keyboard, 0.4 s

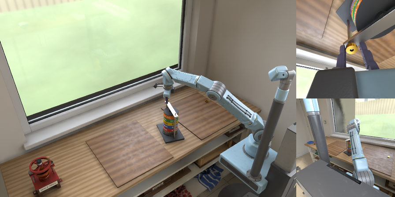R 127 1005 1477, 0 100 0, -20 0 -98, 32. Base. Camera 1241, 0 56 83, 100 1 0

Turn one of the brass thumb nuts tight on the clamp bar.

> a11 r1 s3 q47
